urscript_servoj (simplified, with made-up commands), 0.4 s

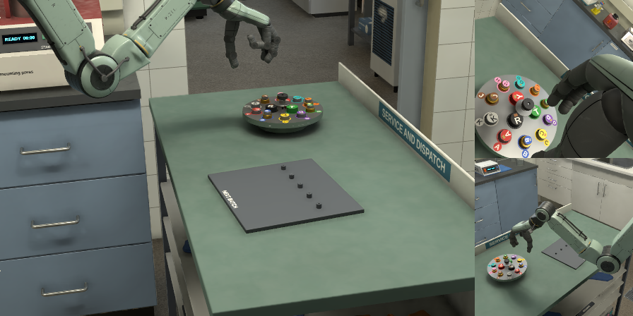R joints -19 19 109 -9 -89 10, 647 184 1085, 5 0 -100, 99 11 5, 66, tips 19 13 149, 31 98 150, 8 99 150, -13 48 79. Torso joints 788. Base. Camera 75 -1654 1640, 25 88 -39, 96 -29 -3
servoj([-0.3342, 0.3320, 1.8956, -0.1485, -1.5493, 0.1776])
rq_move(108)
set_thumb([0.019, 0.013, 0.149])
set_index([0.031, 0.098, 0.150])
set_middle([0.008, 0.099, 0.150])
set_ring([-0.013, 0.048, 0.079])
set_torso([0.788])
set_base([0.000, 0.000, 0.0000])

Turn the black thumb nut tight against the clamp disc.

halt
